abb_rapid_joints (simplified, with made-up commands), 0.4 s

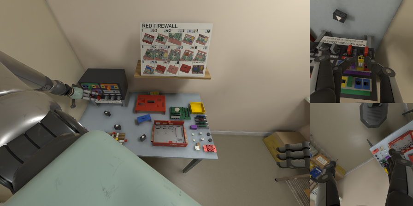R joints 152 53 -126 131 -81 37 70, 384 -270 1329, 0 0 -100, 0 100 0, 126, tips 0 -75 145, 23 74 147, 0 74 147, -23 74 147. L joints 1 115 -74 94 11 4 39, 304 768 1060, 46 24 -86, -52 85 -4, 10, tips 0 14 144, 23 -86 142, 0 -14 146, -23 -82 144. Torso joints 933. Base. Camera 117 45 1656, 53 36 -76, 56 -83 0
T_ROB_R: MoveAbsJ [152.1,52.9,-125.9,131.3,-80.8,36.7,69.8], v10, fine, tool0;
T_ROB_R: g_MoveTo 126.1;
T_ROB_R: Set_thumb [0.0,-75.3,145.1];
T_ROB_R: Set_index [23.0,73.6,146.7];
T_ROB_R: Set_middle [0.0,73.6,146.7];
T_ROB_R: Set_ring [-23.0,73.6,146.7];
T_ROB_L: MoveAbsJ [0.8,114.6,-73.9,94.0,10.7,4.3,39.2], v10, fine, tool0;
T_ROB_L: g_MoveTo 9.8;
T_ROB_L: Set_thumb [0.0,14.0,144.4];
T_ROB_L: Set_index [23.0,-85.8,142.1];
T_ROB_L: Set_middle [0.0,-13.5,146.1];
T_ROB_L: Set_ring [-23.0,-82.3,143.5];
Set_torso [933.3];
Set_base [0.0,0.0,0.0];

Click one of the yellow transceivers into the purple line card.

T_ROB_L: MoveAbsJ [0.9,114.1,-73.4,93.2,10.4,4.7,39.3], v10, fine, tool0;
T_ROB_L: g_MoveTo 0.0;
T_ROB_L: Set_thumb [0.0,3.6,140.7];
T_ROB_L: Set_index [23.0,-89.2,139.6];
T_ROB_L: Set_middle [0.0,1.7,139.8];
T_ROB_L: Set_ring [-23.0,-81.9,143.7];
Set_base [-0.1,0.1,0.0];
